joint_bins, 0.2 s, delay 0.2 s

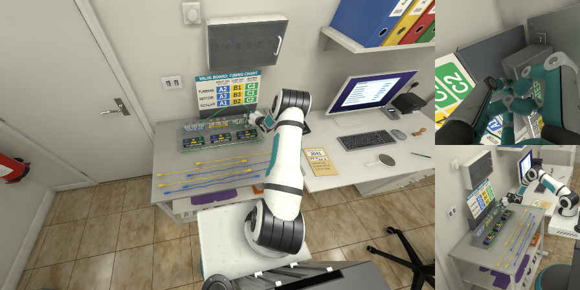R joints 25 62 88 -46 -38 -82, 794 -215 945, 88 8 -47, -22 94 -25, 14, tips 0 -3 144, 26 -8 108, 16 21 108, -8 14 145, 20 7 93. Torso joints 795. Base. Camera 14 171 1732, 58 -12 -81, -20 -98 0

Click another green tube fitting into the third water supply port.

128 128 128 128 128 128 1 128 130 125 128 128 128 128 128 128 128 128 128 128 128 128 128 128 128 128
